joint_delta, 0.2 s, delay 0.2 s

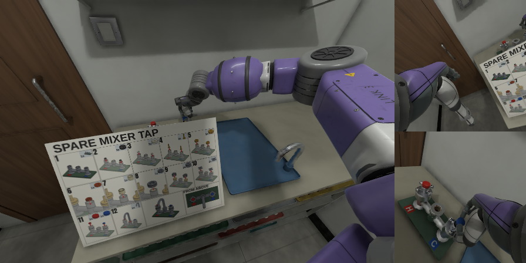R joints 125 43 -113 89 69 -48 53, 631 -187 128, 0 0 -100, 100 9 0, 8, tips 18 31 106, 18 63 108, 7 44 66, -10 41 59. L joints 101 79 -39 131 84 -96 47, 401 291 319, 0 0 -100, -100 0 0, 96, tips 15 12 123, 21 -106 124, 4 -106 125, -13 -107 122. Torso joints 443. Base. Head -24 41. Camera 158 -35 485, 69 -31 -66, -41 -91 0

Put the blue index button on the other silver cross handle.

R495499500497497504500492t500505498i501492496m500501498r500501499
